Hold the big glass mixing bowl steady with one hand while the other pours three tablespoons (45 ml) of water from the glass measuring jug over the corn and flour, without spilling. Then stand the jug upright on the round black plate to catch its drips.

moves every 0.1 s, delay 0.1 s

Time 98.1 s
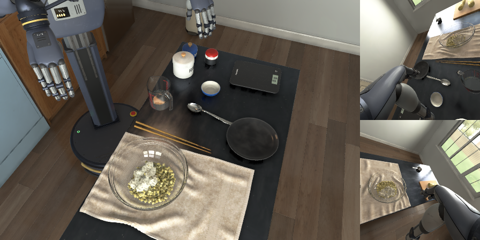C553 R424634389500600500540500409096t515488623i521606624m504606625r487607622l472604602e337611414 L515651475500600500459500591096t515512623i521394624m504394625r487393622l472396602e517643566

hold
Lt500501499i500498499
Lt500508497i500491496m500495498r500498499
Lt499515492i500484491m500490494r500492495l499495497
Lt501520487i500479485m500482487r500485490l499489492
Lt501517487i500484488m500482486r500483488l498483485
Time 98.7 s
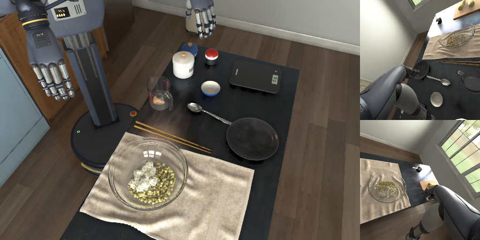C553 R424634389500600500541500409096t515488623i521606624m504606625r487607622l472604602e337611414 L515651475500600500459500591096t515520620i521388622m504389623r487390620l472395602e517643566

Lt500510491i500490490l499487488
Li500495494m500493494r500492494
Lt499501498m500497498r500494495l500496495
Lt500500499i500499499l499496496
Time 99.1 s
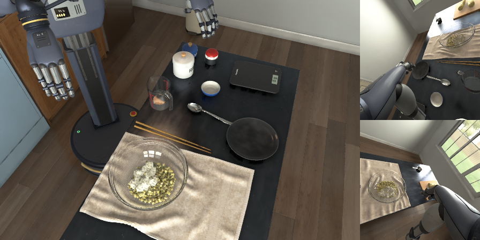C553 R424634389500600500541500409096t515488623i521606624m504606625r487607622l472604602e337611414 L515651475500600500459500591096t515536607i521371608m504371609r487373608l470378588e517643566

L500501500
L500505500501502502500
L499511499503505504500e500507498
L498518498505508506500e501512493
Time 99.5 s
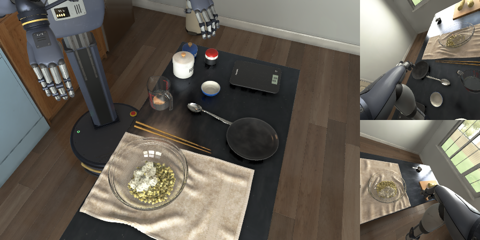C553 R424634389500600500541500409096t515488623i521606624m504606625r487607622l472604602e337611414 L515652475499600501461499592096t515536606i521370607m504369608r487369604l469375583e517644566

L497524497506511508500e501518490
L493530494506515510500e500523487
R500499500 L489534491506519512500e500524483
L483536488505523513500e499527479
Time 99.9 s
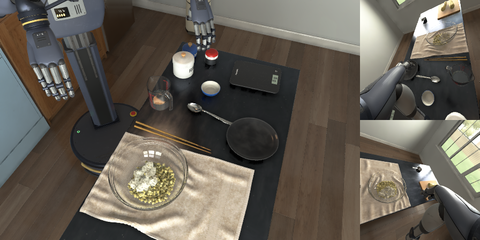C553 R425633389500600500541500409096t515488623i521606624m504606625r487607622l472604602e337611414 L512662474488599510477487597096t515536606i521370607m504369608r487369604l469375583e517651562

L478536485504526513500e499526474
L473534482503528513500e499522470
L469532481501530514500e497522467
L467528480499530513500e496518466
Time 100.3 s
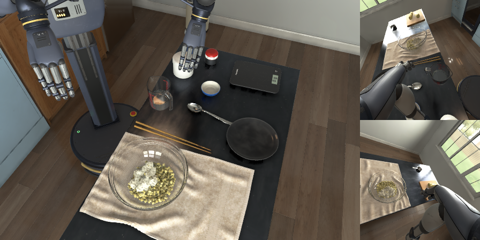C553 R425634389500600500540500409096t515488623i521606624m504606625r487607622l472604602e337611414 L503678468475594524519480596096t515536606i521370607m504369608r487369604l469375583e517662551

L467524480498529512500e496514466
L468519482497527510500e496510467
L470515484496523509500e495508470
L474512487497520508500e495505474
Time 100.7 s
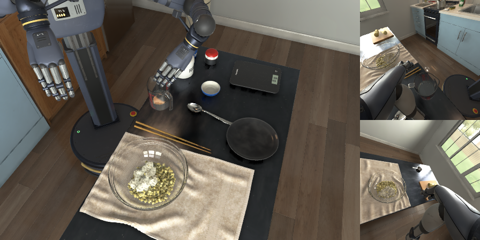C553 R425634389500600500540500409096t515488623i521606624m504606625r487607622l472604602e337611414 L488689460472589535562489578096t515536606i521370607m504369608r487369604l469375583e515668535

L479509490497516506500e496502478
L485505492498511504500e497500484
L492503496499506502500e498500491
L497501499499503501500e500500497
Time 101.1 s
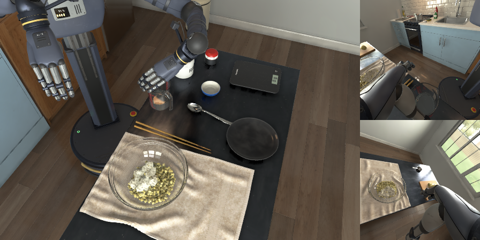C553 R424634389500600500541500409096t515488623i521606624m504606625r487607622l472604602e337611414 L479693455472588538580499560096t515536606i521370607m504369608r487369604l469375583e513670525

hold
hold
hold
L500503500t500498502i500503502m500503502r500503502l501502502
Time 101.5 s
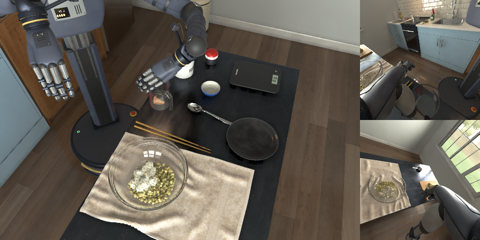C553 R425634389500600500541500409096t515488623i521606624m504606625r487607622l472604602e337611414 L478693455473588538582500558096t515536606i521370607m504369608r487369604l469375583e513670524

L500506500t500491508i500511509m500511509r500511509l503509510
L500511501500499500500t500488510i500512510m500512510r500512510
L500516502t500490508i500512509m500512509r500511509l502507508
L500520502t500493505i500506504m500505504r500505504
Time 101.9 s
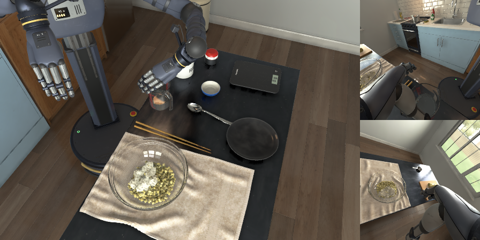C553 R424634389500600500541500409096t515488623i521606624m504606625r487607622l472604602e337611414 L478696455472588538581500558096t515529613i521379615m504378616r487378612l471382591e513670525

L500522502t500495502i500504502m500504502r500504503l500504504
L499521501500499500500t500498501m500501500
L500518501t500498500i500507503m500505501r500502501
L500513501t500503499i500500501m500501501
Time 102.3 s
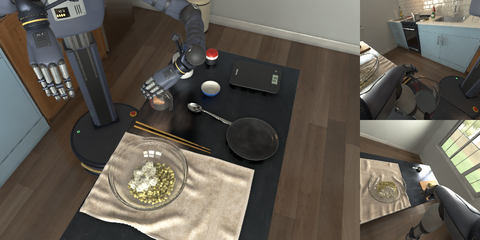C553 R425634389500600500541500409096t515488623i521606624m504606625r487607622l472604602e337611414 L478705455472588538581500559096t515521618i521386619m504385620r487384617l472387596e511673527

L500507501t500498501i500499500m500499500
L500503500t500489504i500504501m500502501
L500501500t500499500i500499499m500499500
Lt500502499i500498499
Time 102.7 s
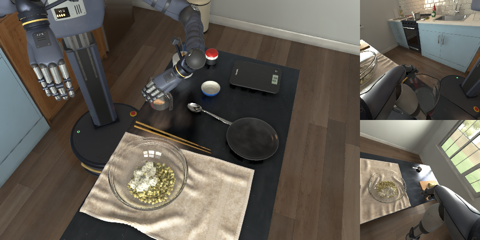C553 R425634389500600500541500409096t515488623i521606624m504606625r487607622l472604602e337611414 L478709456472588538581500559096t515518620i521388620m504386621r487385617l472388596e511675527

hold
Lt500498502i500502502m500504503r500505503l500503503
Lt500490505i500511505m500512504r500512504l500510507
Lt500489505i500512505m500513504r500512504
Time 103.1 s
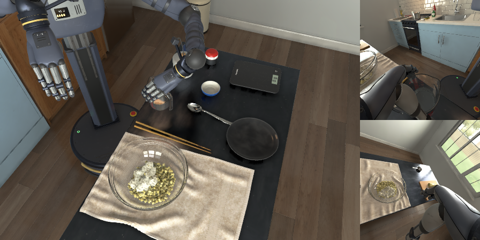C553 R424634389500600500541500409096t515488623i521606624m504606625r487607622l472604602e337611414 L478709456472588538581500559096t515519619i521387620m504386622r487386618l472388597e511675527

Lt500495502i500512504m500512502r500510502l500511506
Lt500503498i500498499r500506501l500505502
Li500495498m500505500r500505500l500502501
Lt500488503i500509502m500502500r500505500l500502501
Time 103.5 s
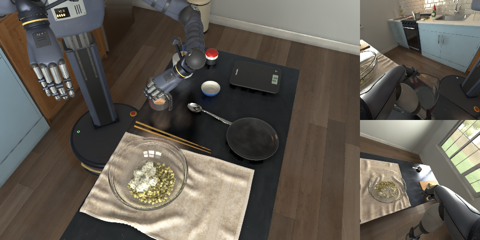C553 R424634389500600500541500409096t515488623i521606624m504606625r487607622l472604602e337611414 L478709456472588538581500559096t515514622i521397624m504400625r488400622l472402605e511675527

Lt500474505i500519504m500505500
Lt501464505i499524504m500508501
Li499519503m500510500
Lm500511500r500504500
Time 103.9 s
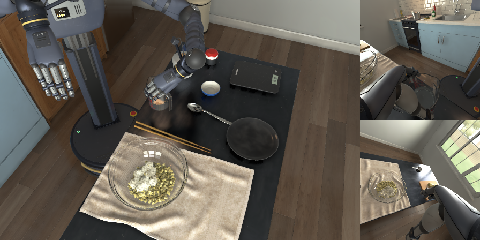C553 R425634389500600500541500409096t515488623i521606624m504606625r487607622l472604602e337611414 L478709456472588538581500559093t515508624i521400625m504401625r488405622l472404606e511675527

hold
Li499520503
hold
hold
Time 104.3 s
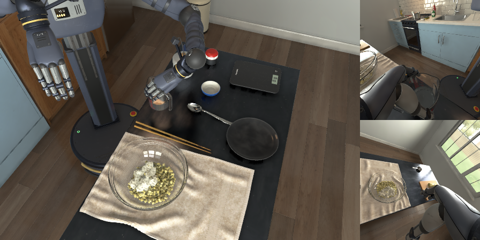C553 R425634389500600500541500409096t515488623i521606624m504606625r487607622l472604602e337611414 L478709456472588538581500559093t515508624i521399625m504401625r487405622l472404606e511675527

L499498500
L499495500500499500500
L500492499500496500500
L502489497500493500500t501470503m501511500r501505500
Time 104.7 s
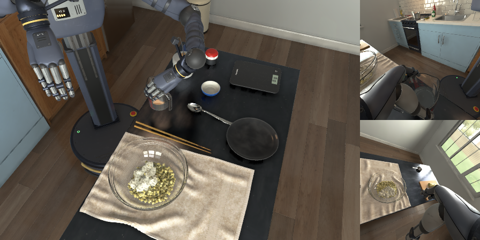C553 R425634389500600500541500409096t515488623i521606624m504606625r487607622l472604602e337611414 L478709456472588538580500559093t515508624i521400625m503401625r487405622l472404606e511675527

L502489496500490500500
L503489494499486500500
L504492493499483500500r500503500
L504494493500482500500
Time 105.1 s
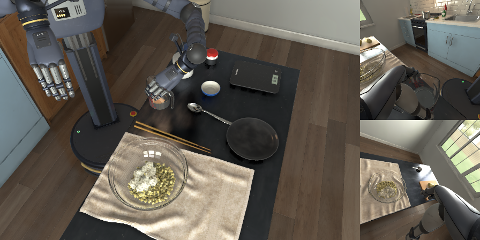C553 R425634389500600500541500409096t515488623i521606624m504606625r487607622l472604602e337611414 L479705454466588533570500571093t515508624i521400625m504401625r488406622l472404606e512673531

L504497493500482500500
L503497493500482500500
L503498494500482500500
L503498494500482499500
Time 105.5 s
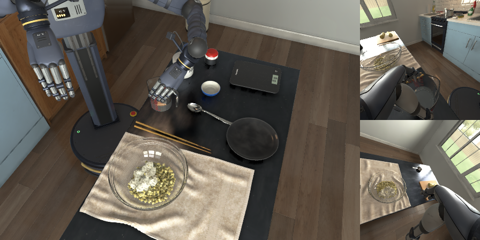C553 R425634389500600500541500409096t515488623i521606624m504606625r487607622l472604602e337611414 L481704450458588523548500588093t515508624i521400625m504401625r487405621l472404606e513672537

L504498493500482499500
L504499493499482500500
L503501494499483500500
L503502494500484500500e502493510
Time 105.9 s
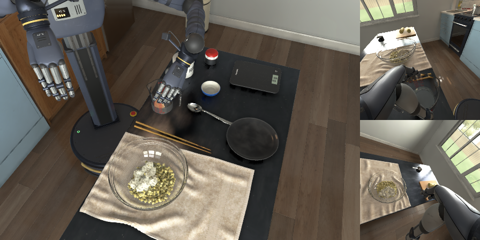C553 R425634389500600500541500409096t515488623i521606624m504606625r487607622l472604602e337611414 L482704446454588510522500598093t514508624i521400625m504401625r487405621l472404606e514670543

L502503495500486500500
L502504496500489500500
L501506498500493500500t502471503i498518502r501503501
L500506499500496499500
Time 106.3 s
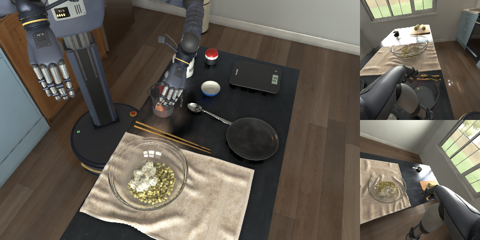C553 R425634389500600500541500409096t515488623i521606624m504606625r487607622l472604602e337611414 L483706444453588501501500600093t514508624i521400625m504401625r487405621l472404606e514668547

L500504500r501504501
L500501500
hold
L500500501
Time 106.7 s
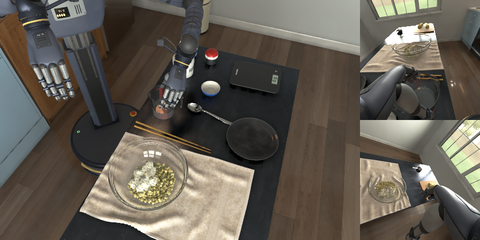C553 R425634389500600500541500409096t515488623i521606624m504606625r487607622l472604602e337611414 L483709443453588499497500600092t515508624i520401625m504401625r487406622l472404606e514669547

hold
hold
L500501501t500486503i500509502m501506501r500502500
Lt499500500i500501500m500501500r499500500
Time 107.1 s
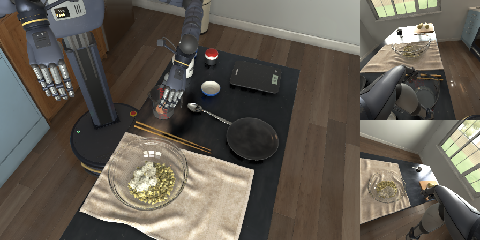C553 R424634389500600500541500409096t515488623i521606624m504606625r487607622l472604602e337611414 L483709443453588499498500600092t516508624i520401625m504401625r487406622l472404606e514669547

Lt499501500i500499500m500499500r500498500l500498499
Lt500501500i499499501m500497500r500497500l500497499
Lt500501500i499500501m500496500r501496500l500496498
Lt500504499i499495499m500492499r500489499l500494497
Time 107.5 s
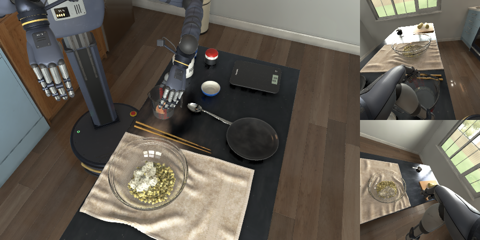C553 R424634389500600500541500409096t515488623i521606624m504606625r487607622l472604602e337611414 L483709443454589499498500600096t516513623i521396624m504399625r487404622l472402605e514669547

Lt499512493i500489493m500487494r500485496l500484489
Lt501515490i500486491m500489494r500483493l500484489
Lt499510492i500488492m500490494r500488494l500490493
Lt500502498i500495497r500492495l500496496
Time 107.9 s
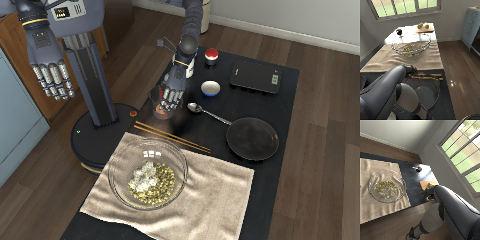C553 R424634389500600500541500409096t515488623i521606624m504606625r487607622l472604602e337611414 L483709443453588499498500600096t516525616i521385619m504387621r487388618l472387596e514669548

Lt498498501i501500500l500498498
Lt500498501i500502501
hold
hold
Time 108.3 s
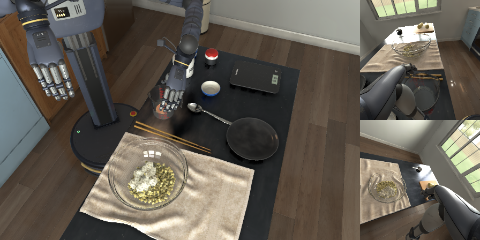C553 R425634389500600500541500409096t515488623i521606624m504606625r487607622l472604602e337611414 L483709443453588499498500600096t515526615i521381616m503381618r487380613l472383593e514669548

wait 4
L500498500
L501495500
L503492500500500502500
L506490500500500505500
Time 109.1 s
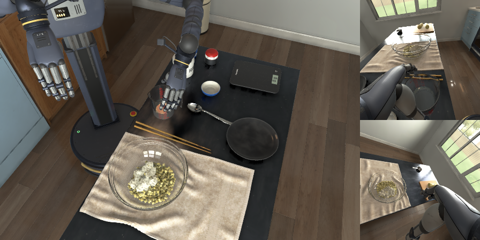C553 R425634389500600500541500409096t515488623i521606624m504606625r487607622l472604602e337611414 L484708443453588499498500600096t515526615i521381616m503381618r487380613l472383593e514669548

L509490499500500508500
L511492499500499512500
L513495500499499515500
L513498500499499517500
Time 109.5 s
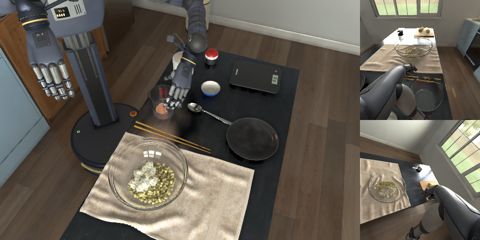C553 R424634389500600500541500409096t515488623i521606624m504606625r487607622l472604602e337611414 L487704443441580498497500600096t515526615i521381616m503381618r487380613l472383593e514669548

L513500500499499519500
L513501499499499519500
L512502499500500517500
L510501499500500515500
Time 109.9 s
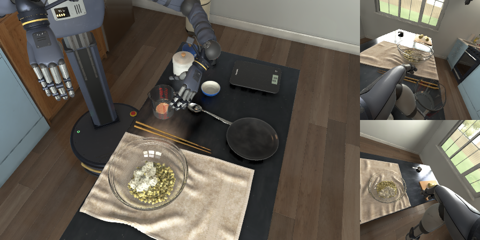C553 R425634389500600500541500409096t515488623i521606624m504606625r487607622l472604602e337611414 L493703443421561496496501600096t515526615i521381616m503381618r487380613l472383593e512674546

L508500499500499512500
L505500500500499508500
L502500501500500504500
L501500501
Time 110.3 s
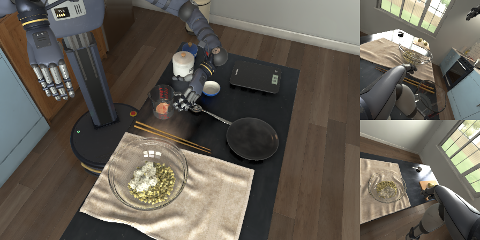C553 R425634389500600500541500409096t515488623i521606624m504606625r487607622l472604602e337611414 L495703443412548495495500600096t515526615i521381616m503381618r487380613l472383593e510678543

hold
L500500499500500500500
hold
hold
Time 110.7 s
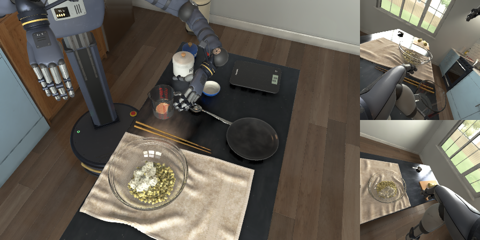C553 R424634389500600500541500409096t515488623i521606624m504606625r487607622l472604602e337611414 L495703443412547496495500600096t515526615i521381616m503381618r487380613l472383593e509678543

R501504500499498499500t500508501i500492501m500492500r500492500l500494503 L499501501t500496503i500504503m501505503r500505504l500504504
R503510499498496499500t500512501i500488501m500488500r500488500l500491505 L498502501t500495503
R505519498498494498500t500512501i500487501m500488500r500488500 L497505500i500504503m500504502l500504503
R507527497497491496500t500512500i500489500m500488500r500488500l501494503 L496508499i500501500m500501500
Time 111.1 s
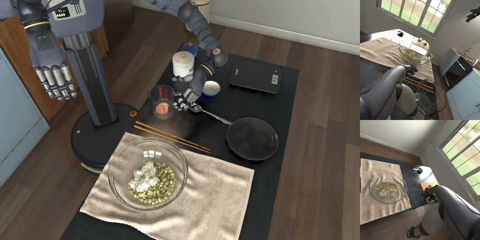C553 R426637389501600498544498410083t515498624i521595626m504597625r488597622l472598606e337612414 L495703443412547496495500600096t515522618i521385619m504385620r487384617l472387596e509679543

R510535495495488495500t500512500i500489500m500488500r500488500l501491503 L495511499t500496501i500503501m500501500r500501500
R512540495494485495500t500512500i500490500m500488500r500488500l501490502 L493513500t500499500i500501500m500500501
R512542495494485494500t500504500i500499500m500499500r500495500l500492501 L492515500500499500500i500501501m500500501
R512542496494485493500t500508500i500497500m500499500r500496500l499496499 L492515500t500503499i500499500
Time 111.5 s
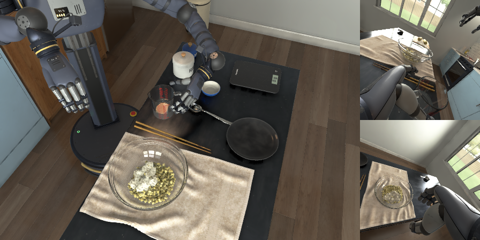C553 R431652387509599492560488421056t515512624i521582626m504582625r488582622l474584611e332623412 L492709443412547496495500600096t515519619i521387619m504386621r487385617l472388596e508681543

R512543496494485494500t500499500i500500499m500499500l499502498 L492514500t500499501m500501500
R512543495494485494500t500503500i500497500m500496500l499500498 L491514500t500501500m500500499
R512543494494485494500t500499500i500498500l500502499 L491513499e498503501
R512543494494486494500t500503500m500500499l500499500 L492511499m500499500
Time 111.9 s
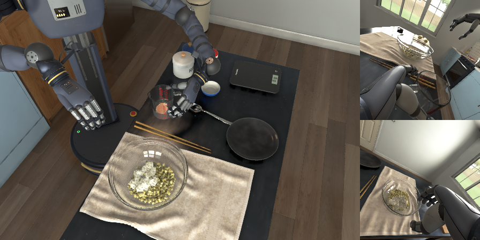C553 R437671384520597486575475439052t515514625i521581625m504581625r488580622l472582609e328636411 L489715442412547495494500600096t515520619i521386619m504386621r487385617l472388596e506684543

R512541494495488495500t500508499i500496499m500499499 L494507500
R512540494496491496500t500500499i500499500m500499500 L495506501
R511535495498495497500t500497500 L496505500
R509529496499498499500 L496503500
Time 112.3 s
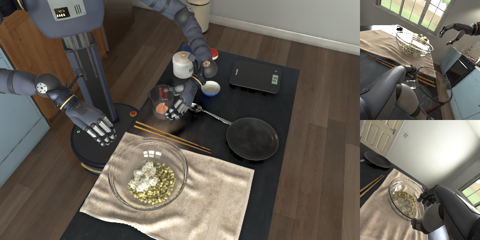C553 R442689382529594484582467454047t515517624i521578625m504580625r488580622l473582609e328647412 L486718442412547495494500600096t515520618i521386619m504385621r487385617l472388596e505685543

R506520497499499500500 L497502500
R503512498
R502505499
L499500500
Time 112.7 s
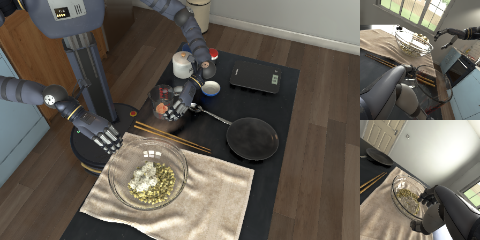C553 R445697380530594484583466455050t515514624i521579625m504580625r488580622l473582609e331652413 L485719442412547495494500600096t515521618i521386619m504385621r487385617l472388596e505685544

Lt500499500
hold
Li500504502m500505502r500504502l500505504
Lt500501500i500511506m500513504r500512504l500511508
Lt500502499m500512504
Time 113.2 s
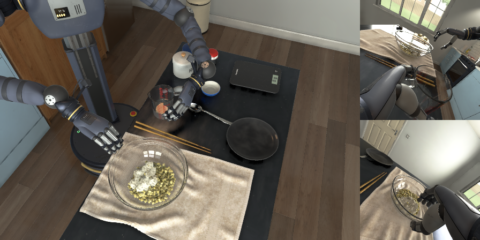C553 R445697380530594483583466455051t515514624i521579625m504580625r488580622l473582609e332653413 L485719442412547495494500600096t515519619i521388621m504388622r487388618l472391599e505686544

Li500512503m500510502r500509502l500509505
Li500511501m500507500r500508501l501508504
Li500505500m500506500r500507501l500502501
Li501504500m500506500r500506500l500501500
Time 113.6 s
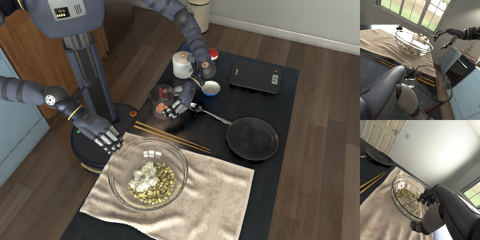C553 R445697380530594483583466455051t515514624i521579625m504580625r488580622l473582609e331653413 L485719442412547495494500600096t515521618i521404625m504402625r487401621l472403606e505686544

Lt500494503i500503501m500501501r500505500l500504502
Lt500483505i500509501m500503500r500504500
Lt500472506i499515501m500506500
Lt500474504i500517501m500507500
